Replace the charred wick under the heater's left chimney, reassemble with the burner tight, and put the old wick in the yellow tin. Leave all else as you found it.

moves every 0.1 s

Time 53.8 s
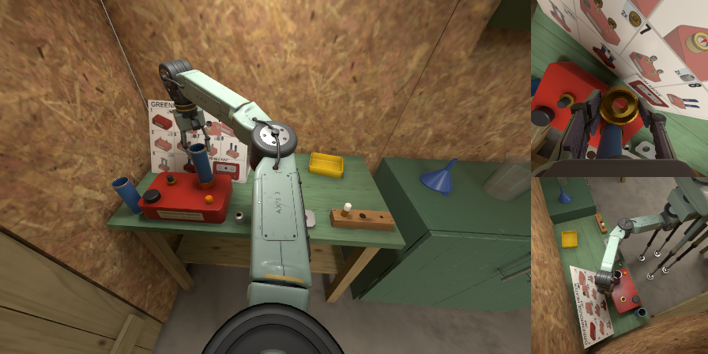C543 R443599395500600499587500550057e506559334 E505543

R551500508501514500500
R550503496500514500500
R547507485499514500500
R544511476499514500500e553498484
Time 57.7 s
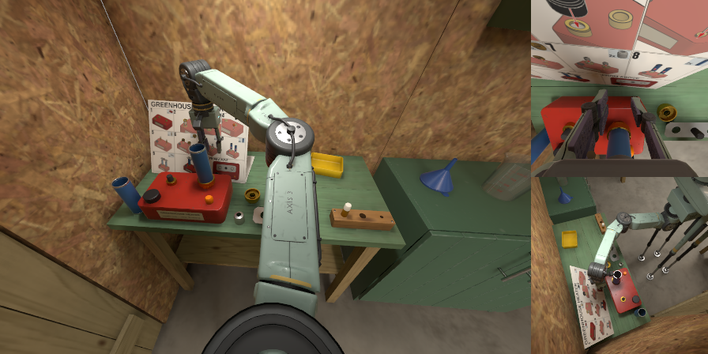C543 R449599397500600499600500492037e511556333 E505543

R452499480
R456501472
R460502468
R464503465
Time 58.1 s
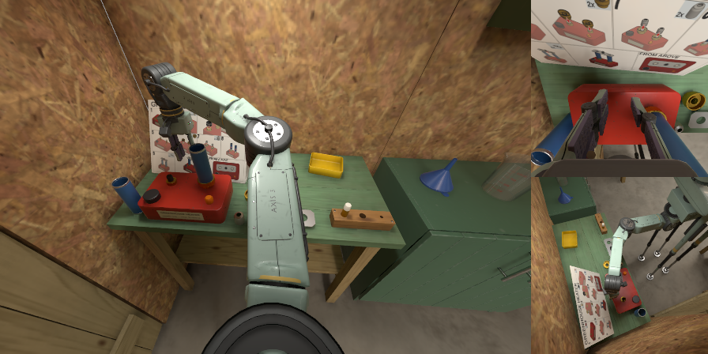C543 R430599385500600500600500492037e501556333 E505543

R467505464
R474506470
R483507480
R492507490
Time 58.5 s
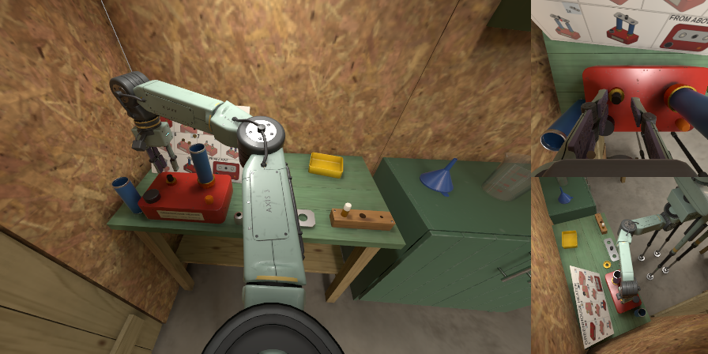C543 R418602373500600501600500492037e498556333 E505543

R497507496
R500504500
R500502501
R500501501
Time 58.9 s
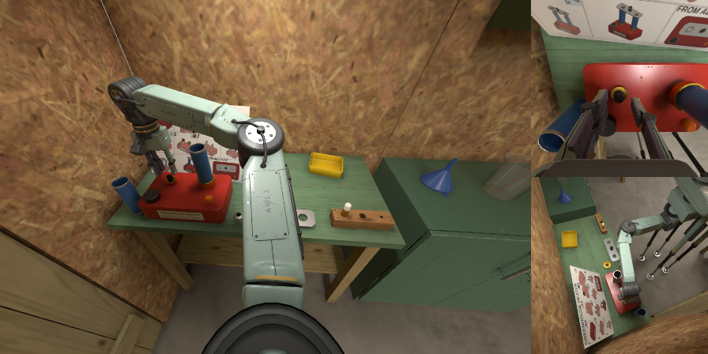C543 R417604372500600500600500492037e498557334 E505543

hold
hold
hold
R500508499500500500491
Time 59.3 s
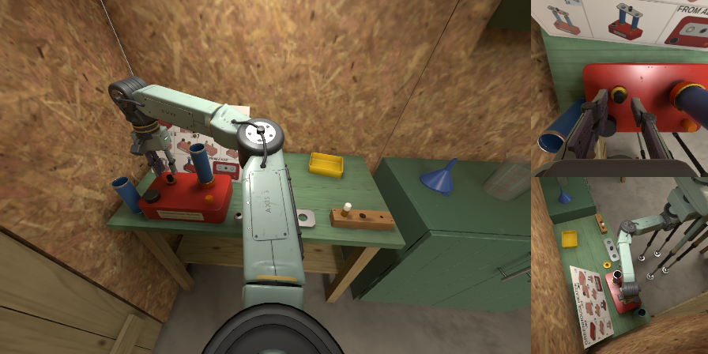C543 R417604372500600500600500492037e498557334 E505543

R499516498
R499517499
R500513500
R500507500
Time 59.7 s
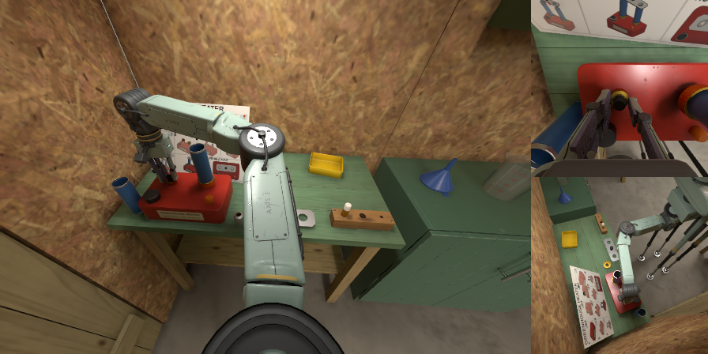C543 R417611372500600500600500492028e499560334 E505543

hold
hold
R500499500500500500481
hold
R500500500
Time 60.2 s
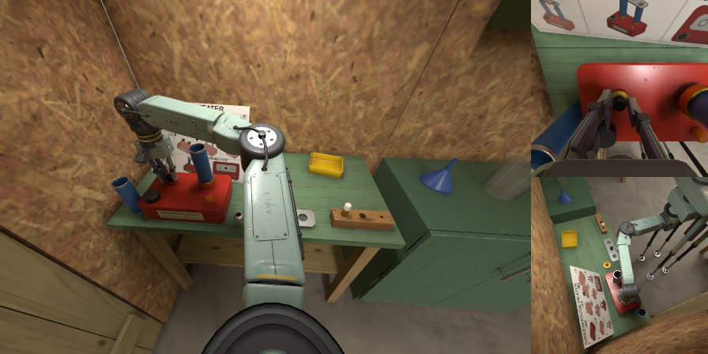C543 R417611372500600500600500492022e499560335 E505543

hold
hold
hold
hold
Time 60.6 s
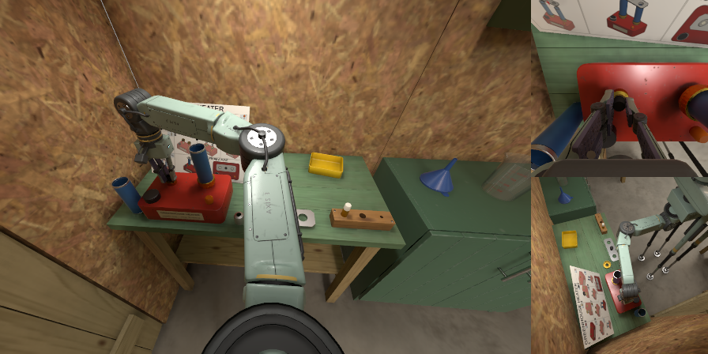C543 R417611372500600500600500492018e499560335 E505543

hold
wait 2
R500495500
R500489500
R500480500
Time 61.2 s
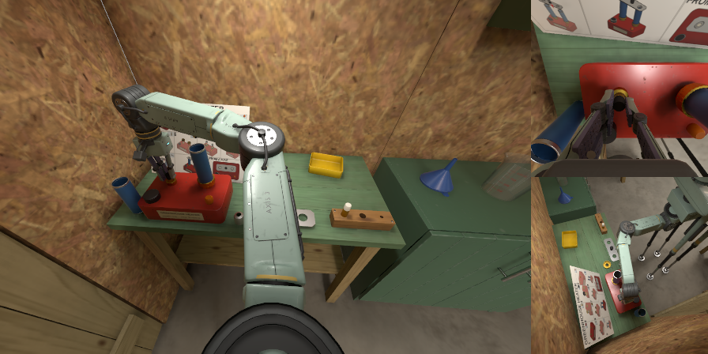C543 R417608371500600500600500492018e499559334 E505543

R500473500
R500469500
R500470500
R500477500
